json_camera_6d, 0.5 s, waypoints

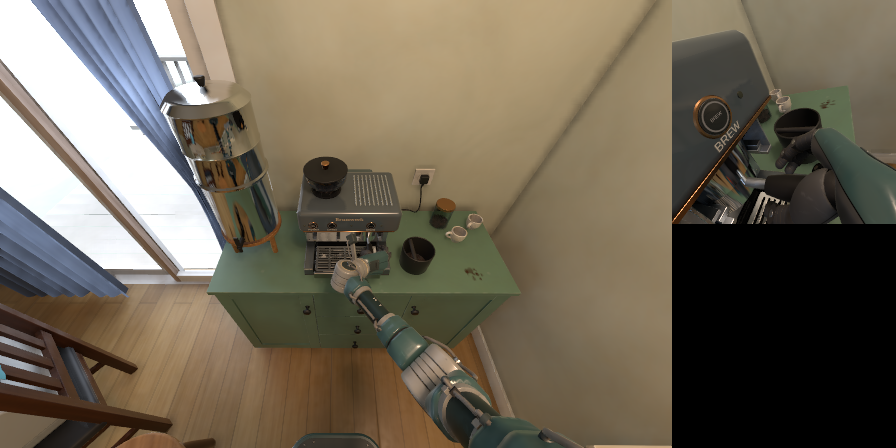R 131 91 875, 1 -20 98, 100 0 -1, 38, tips 15 20 125, 24 73 126, 7 73 125, -10 41 66, -22 39 59. Base. Head 0 47. Camera 1604, 0 -68 -73
{"arm": {"position": [0.131, 0.091, 0.875], "rotation": [-0.004, -0.979, -0.203, 1.000, -0.002, -0.006], "gripper": 0.038, "thumb": [0.015, 0.020, 0.125], "index": [0.024, 0.073, 0.126], "middle": [0.007, 0.073, 0.125], "ring": [-0.010, 0.041, 0.066], "little": [-0.022, 0.039, 0.059]}, "base": [0.000, 0.000, 0.000], "head": [0.002, 0.820]}

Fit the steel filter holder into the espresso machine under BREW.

{"arm": {"position": [0.130, 0.093, 0.874], "rotation": [-0.001, -0.980, -0.197, 1.000, 0.001, -0.009], "gripper": 0.035, "thumb": [0.014, 0.023, 0.124], "index": [0.023, 0.073, 0.126], "middle": [0.007, 0.073, 0.126], "ring": [-0.009, 0.040, 0.065], "little": [-0.021, 0.039, 0.059]}, "base": [0.000, 0.000, 0.000], "head": [0.002, 0.820]}
